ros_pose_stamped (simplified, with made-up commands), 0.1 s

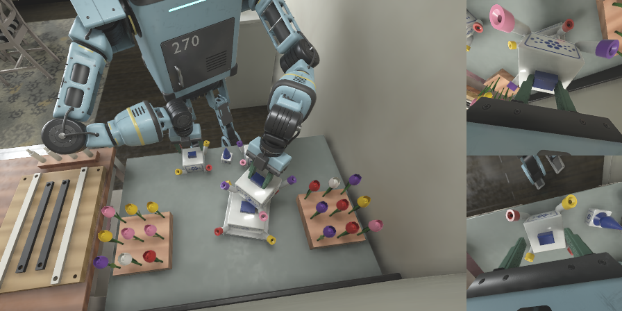R 239 -175 104, -1 -1 -100, 39 92 -1, 77. L 547 -66 240, 12 -34 -93, 95 31 0, 41. Base. Camera 772 -265 853, -47 25 -85, 52 86 -3
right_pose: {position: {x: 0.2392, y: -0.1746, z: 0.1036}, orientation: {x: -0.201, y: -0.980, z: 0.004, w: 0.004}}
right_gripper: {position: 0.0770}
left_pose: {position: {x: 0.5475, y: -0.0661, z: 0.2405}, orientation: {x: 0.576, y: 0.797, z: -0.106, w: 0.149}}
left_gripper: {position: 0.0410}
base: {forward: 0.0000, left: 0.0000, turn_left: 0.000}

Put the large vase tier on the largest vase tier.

right_pose: {position: {x: 0.2391, y: -0.1745, z: 0.1036}, orientation: {x: -0.201, y: -0.980, z: 0.004, w: 0.004}}
left_pose: {position: {x: 0.5515, y: -0.0791, z: 0.2446}, orientation: {x: 0.508, y: 0.841, z: -0.093, w: 0.160}}
left_gripper: {position: 0.0013}
